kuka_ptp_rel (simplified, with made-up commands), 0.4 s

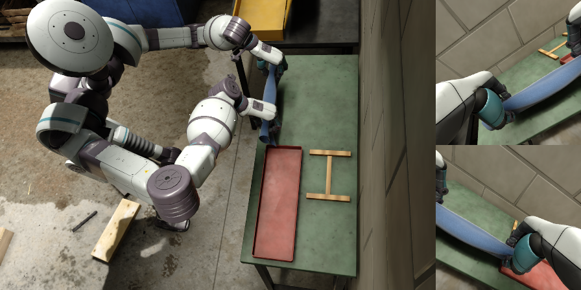R joints 134 28 -111 121 -124 76 -78, 658 33 945, -1 0 -100, 100 -3 -1, 12, tips 21 42 153, 31 74 155, 6 75 154. L joints 57 43 -15 127 38 -99 35, 657 275 944, -1 0 -100, -100 0 1, 11, tips 22 -42 153, 32 -73 155, 6 -74 155. Torso joints 408. Base. Camera 873 -739 2190, -26 46 -85, 96 17 -21

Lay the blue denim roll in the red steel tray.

R: PTP_REL {A1 1.39, A2 12.40, A3 -2.16, A4 4.15, A5 1.96, A6 -4.25, A7 -8.50}
R: GRIP(0.2)
L: PTP_REL {A1 8.88, A2 -5.20, A3 -13.53, A4 0.17, A5 -1.76, A6 -6.16, A7 9.89}
L: GRIP(0.2)
SET_torso({t1 1.9})
